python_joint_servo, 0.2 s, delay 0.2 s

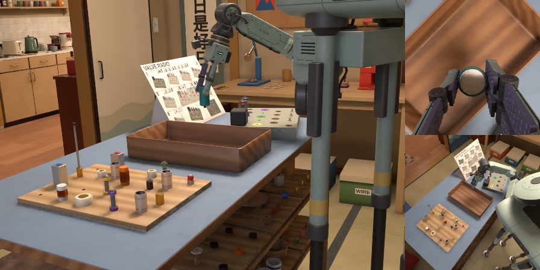R joints 56 94 -54 122 -67 97 5, 603 89 211, 13 32 -94, 92 -38 0, 32. Torso joints 619. Base. Camera -557 1004 439, 77 -59 -25, -62 -78 -4
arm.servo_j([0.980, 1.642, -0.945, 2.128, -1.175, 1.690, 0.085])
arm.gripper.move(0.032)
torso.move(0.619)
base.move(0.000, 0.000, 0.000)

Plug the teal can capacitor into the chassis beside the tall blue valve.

arm.servo_j([1.165, 1.652, -0.976, 1.988, -1.138, 1.725, -0.216])
arm.gripper.move(0.000)
